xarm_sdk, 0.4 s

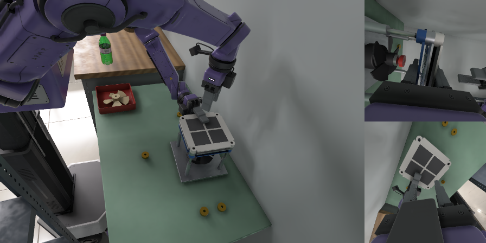R 546 -231 304, 0 0 -100, -71 -71 0, 47. L 564 -201 166, 20 -98 0, 0 0 100, 36. Base. Camera 288 -655 696, 27 64 -71, 96 -27 13
right.set_servo_cartesian([546.2, -231.0, 303.9, -179.8, 0.1, -45.0])
right.set_gripper_position(428)
left.set_servo_cartesian([564.0, -201.3, 165.6, 90.1, -0.3, 11.3])
left.set_gripper_position(323)
base.move(0.0, 0.0, 0.0)

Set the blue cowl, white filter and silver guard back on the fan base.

right.set_servo_cartesian([545.9, -230.7, 304.1, -179.8, 0.0, -45.0])
left.set_servo_cartesian([563.7, -201.7, 148.6, 89.8, -0.2, 11.3])
left.set_gripper_position(0)
